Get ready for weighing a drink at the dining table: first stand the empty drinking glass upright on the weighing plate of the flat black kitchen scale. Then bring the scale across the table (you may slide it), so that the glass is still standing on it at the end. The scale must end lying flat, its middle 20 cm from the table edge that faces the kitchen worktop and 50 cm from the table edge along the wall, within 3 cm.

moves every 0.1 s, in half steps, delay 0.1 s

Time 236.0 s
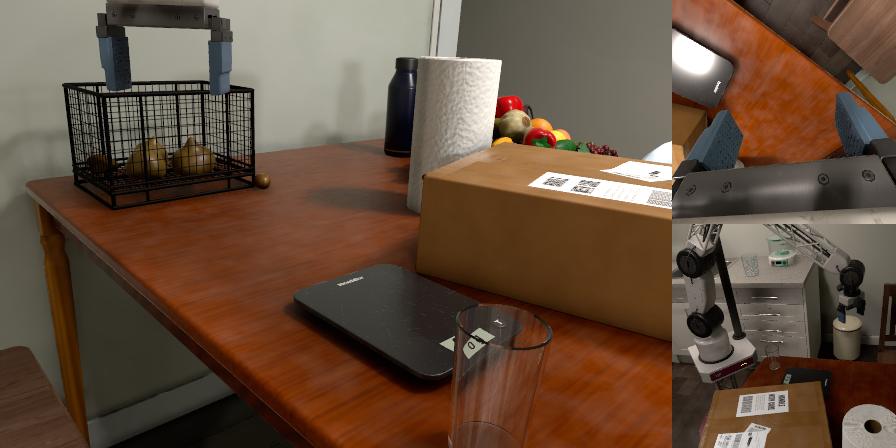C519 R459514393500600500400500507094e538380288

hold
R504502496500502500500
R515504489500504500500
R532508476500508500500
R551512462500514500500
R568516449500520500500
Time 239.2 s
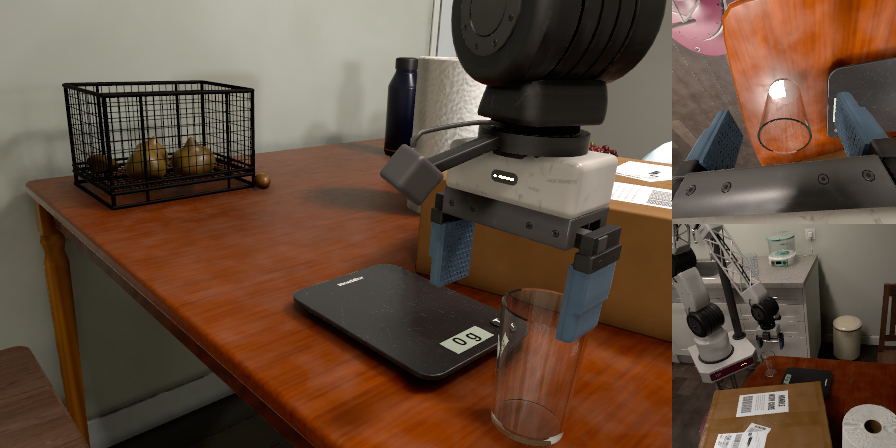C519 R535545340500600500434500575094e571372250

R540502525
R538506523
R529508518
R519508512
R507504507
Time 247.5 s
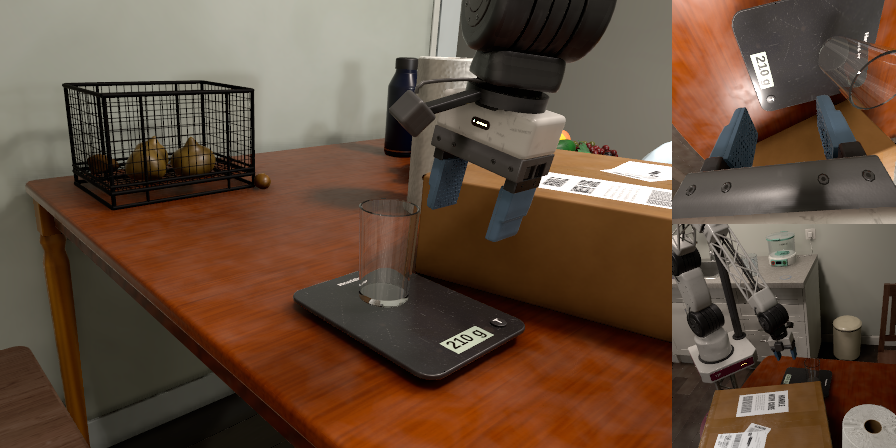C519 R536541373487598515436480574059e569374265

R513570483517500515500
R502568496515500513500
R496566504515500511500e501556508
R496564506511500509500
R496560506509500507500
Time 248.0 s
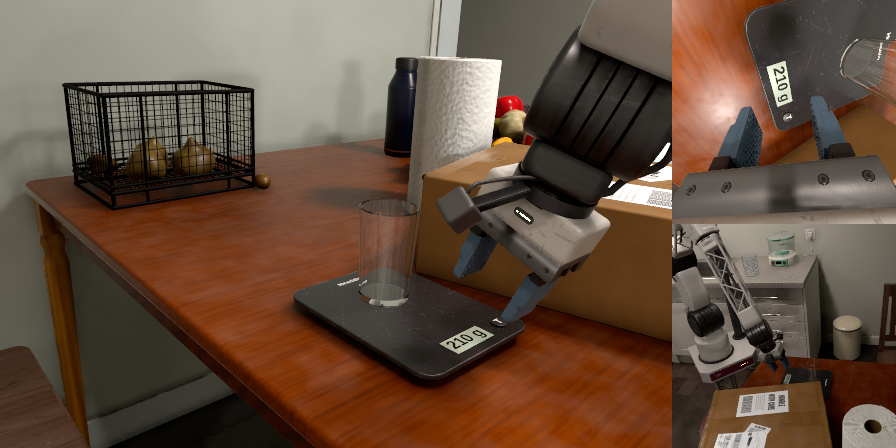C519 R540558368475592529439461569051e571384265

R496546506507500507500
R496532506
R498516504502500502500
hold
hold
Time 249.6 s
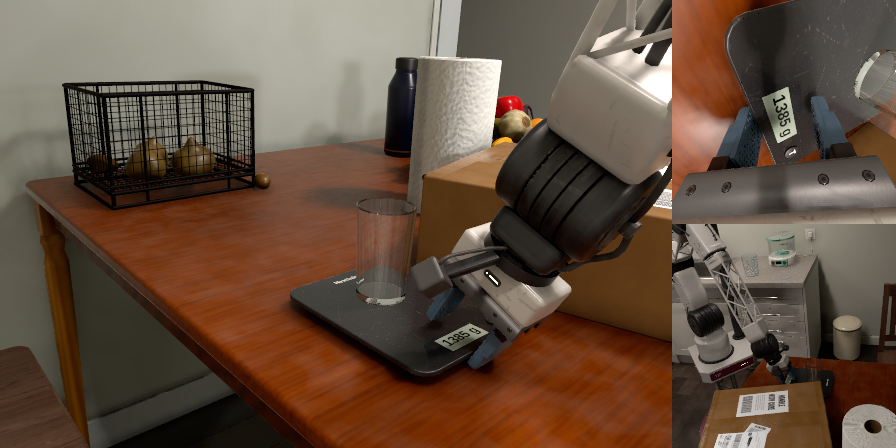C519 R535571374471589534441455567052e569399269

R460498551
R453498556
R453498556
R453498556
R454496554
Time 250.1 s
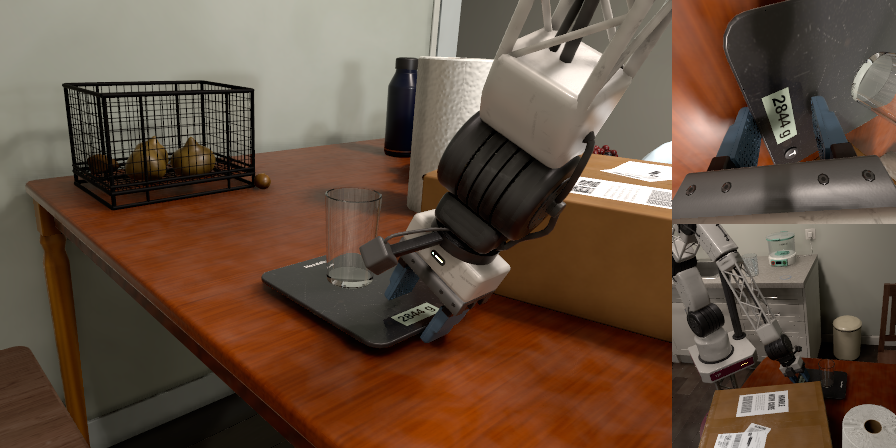C519 R525571387471590534441455567052e563399283

R454498554
R453498556
R453500556
R453498556
R454498554
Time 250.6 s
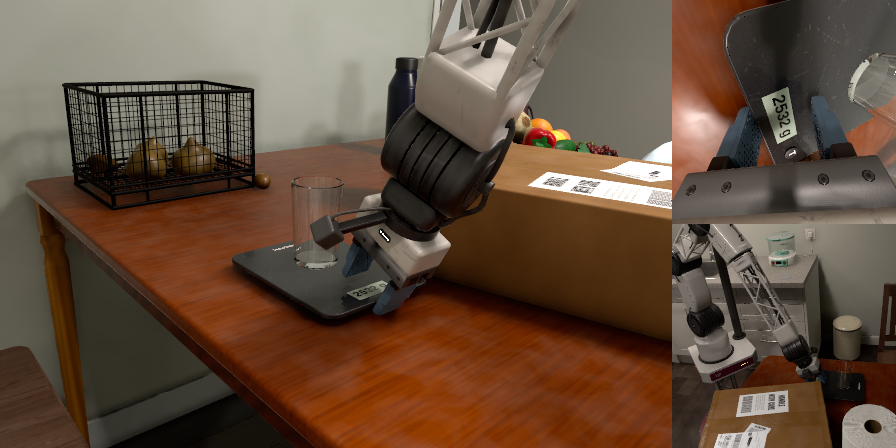C519 R513571401471589534441455567052e556400297

R454498554
R453500556
R455498557
R455498555
R454498554
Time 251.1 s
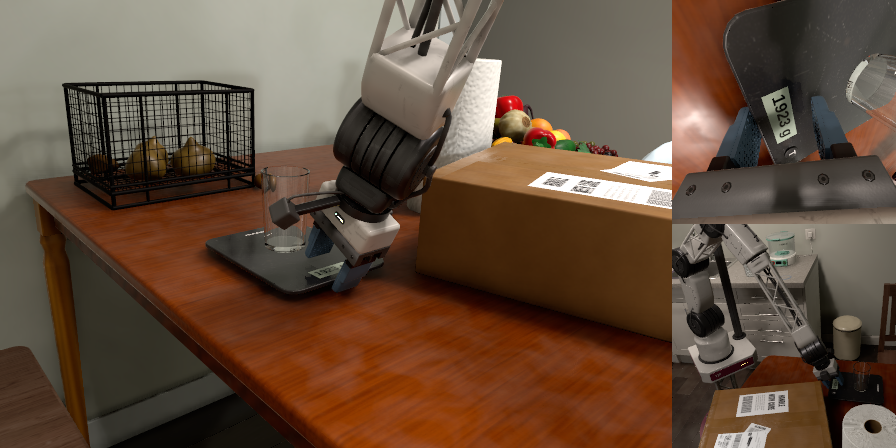C519 R501571415471589534441455567052e549401311

R454500554
R453500556
R453498556
R453498556
R454498554
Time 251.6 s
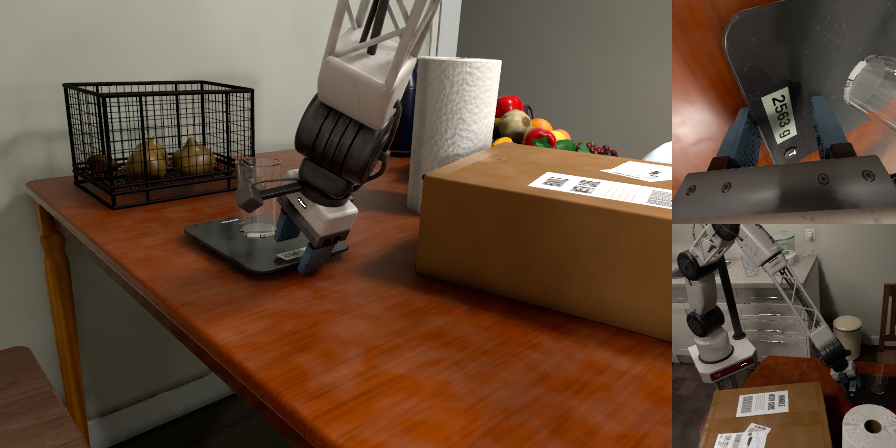C519 R489571429471589534441455567052e541404323

R456500553
R455500555
R458500553
R464498543
R469498536
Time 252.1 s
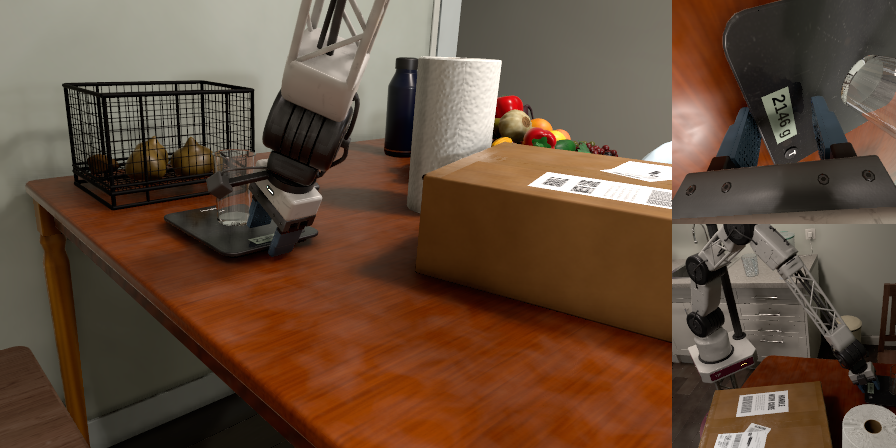C519 R477572443471589534441455568052e534409333

R478498524
R487500515
R493498507
hold
hold
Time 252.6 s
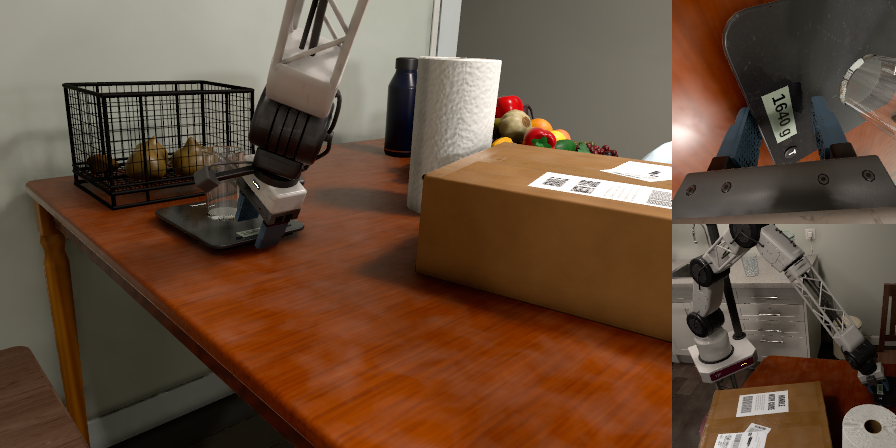C519 R472571449471589534441455567052e531411336

R500500500
hold
R504496494
R511492487
R522482476498500498503
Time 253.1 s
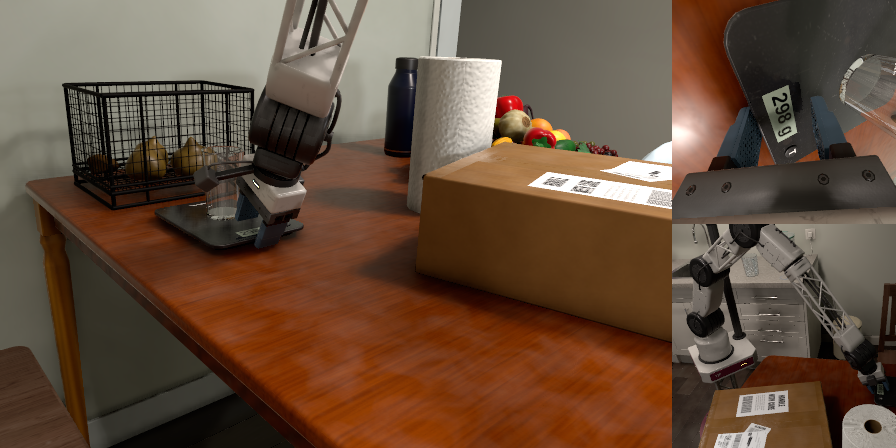C519 R473571449470589534441455567051e531411336

R531468462494500496500
R535452459487500489516
R533442461479500482500e514446473
R533436465474500478521
R533432465470500474500
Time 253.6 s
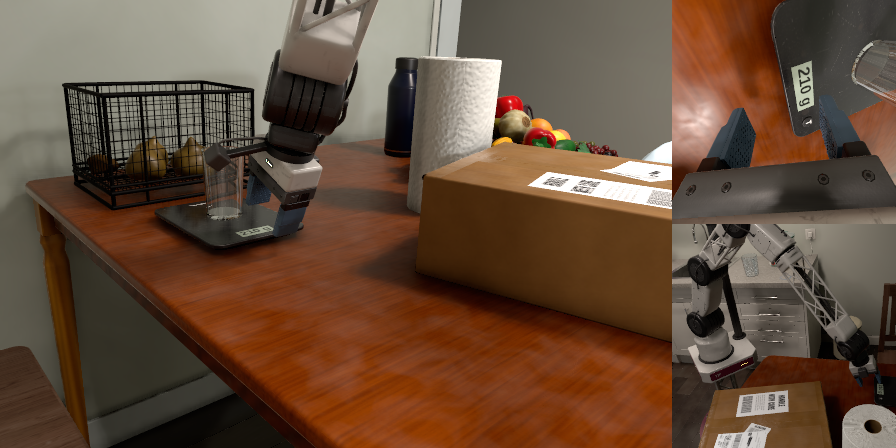C519 R480561440477594527438465570067e535401329

R533428465472500474511
R531432466474502476500
R524446472478502480503
R516464481483500487500
R509480491491500493500
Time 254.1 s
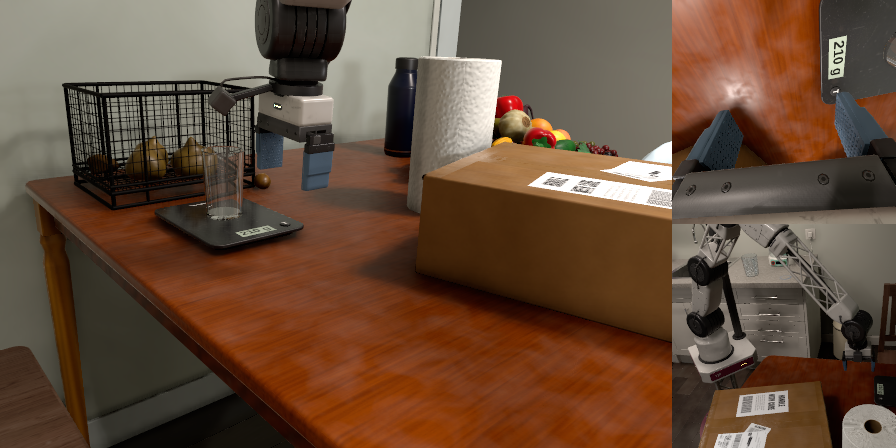C519 R488544431497600504435495576094e538393321

R504490496
R500498498498500498500
hold
hold
hold
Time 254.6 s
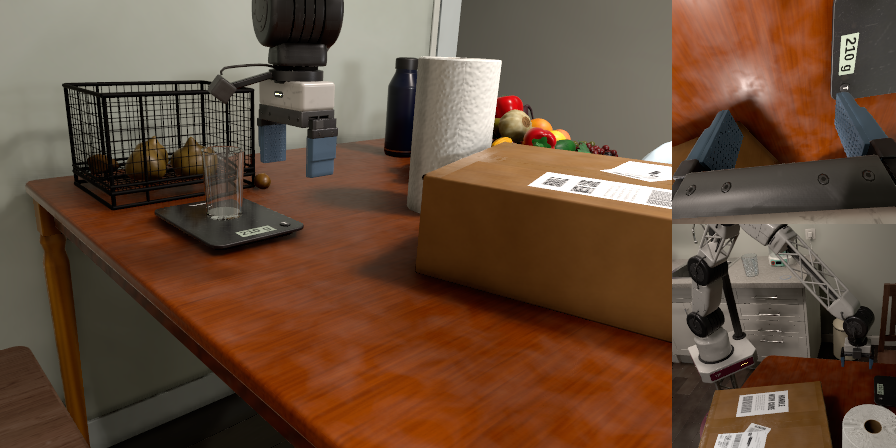C519 R489542430501600500435500576094e538392320

hold
hold
hold
hold
hold
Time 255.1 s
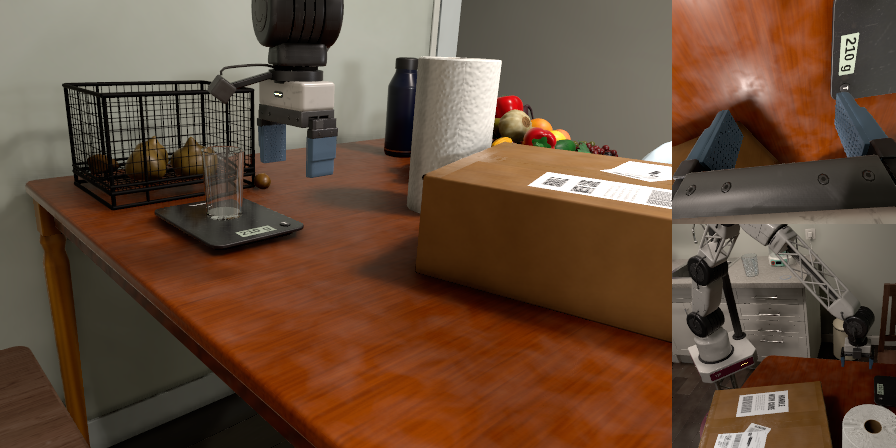C519 R489542430501600500435500576094e538392320

hold
hold
hold
hold
hold
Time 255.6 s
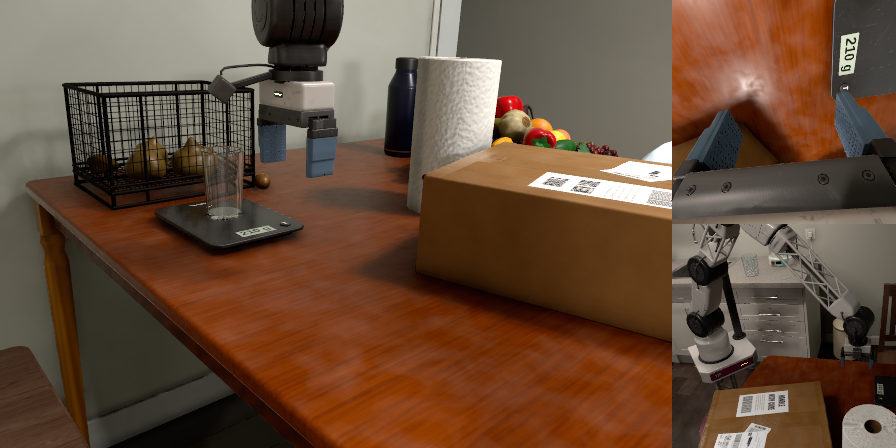C519 R489542430501600500435500576094e538392320

done
